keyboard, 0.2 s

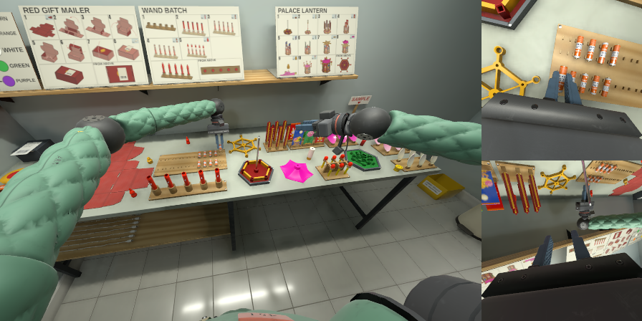R 235 309 544, -57 42 70, -78 0 -63, 36. L -117 542 726, 6 92 -39, -99 1 -13, 12. Base. Camera 612, 0 67 74, 100 0 0

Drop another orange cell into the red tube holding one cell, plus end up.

R> s1 L> d2 r24 s29 i7 e3 l2 x12
